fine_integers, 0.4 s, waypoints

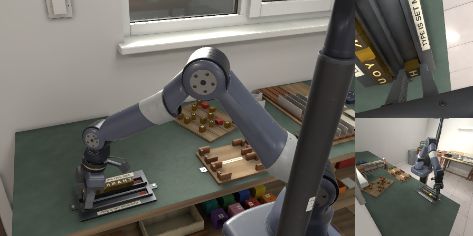R 357 507 39, 0 26 -97, -100 -1 0, 23. Base. Camera -387 526 728, 80 -32 -50, -36 -93 1
35701,50716,3930,-20957,20694,2690,2301,0,0,0

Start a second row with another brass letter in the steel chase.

35709,51079,3512,-20957,20691,2694,1,-6,-17,-1
